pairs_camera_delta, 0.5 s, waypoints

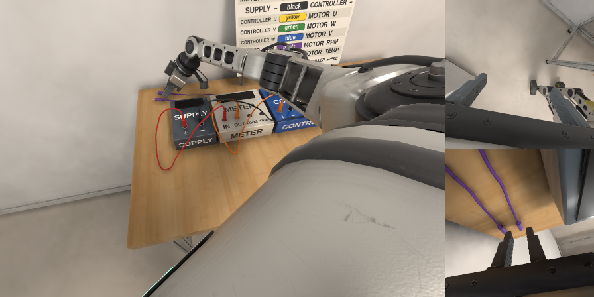R -208 -213 682, -64 41 65, -7 81 -58, 24. L -487 297 111, -11 44 89, 83 -46 33, 110. Base. Head -43 54. Camera 479, 0 -58 -81

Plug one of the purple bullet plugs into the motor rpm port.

R: position x=-31 y=+8 z=+17 rotation rx=-0.3 ry=-1.0 rz=-1.3 | L: position x=+0 y=+0 z=+0 | base forward=+0 left=+0 turn_left=+0.0
